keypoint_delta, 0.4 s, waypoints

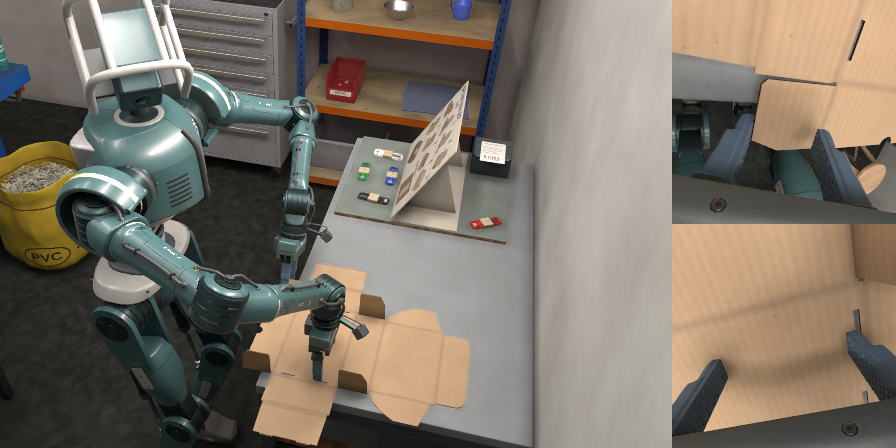R 14 1159 941, -1 100 0, -25 0 -97, 102. L -83 1156 1178, -10 91 -40, -21 -42 -88, 50. Base. Camera 1174, 2 63 77, 100 -3 0

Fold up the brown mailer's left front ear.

R501519503501501504498499495 L509458470499501501498499492 B500500500
